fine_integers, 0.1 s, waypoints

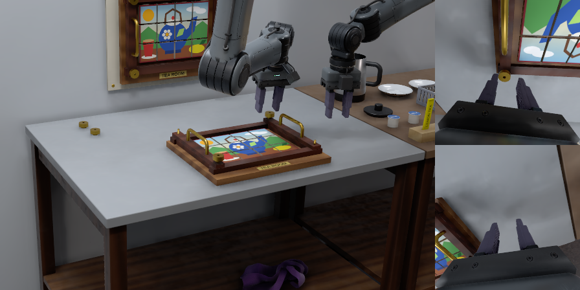R 72 -212 72, 0 0 -100, -60 -80 -1, 38. L 227 -101 79, 17 -9 -98, 48 88 0, 40. Base. Camera -885 1431 707, 60 -71 -37, -76 -65 3
7193,-21153,7235,-29744,9959,-24,3774,22677,-10060,7860,7286,28559,-727,4032,0,0,0

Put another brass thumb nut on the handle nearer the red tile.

7203,-21132,7235,-29745,9959,-23,3774,30167,-3455,7908,4690,29472,-382,4032,-8,0,1
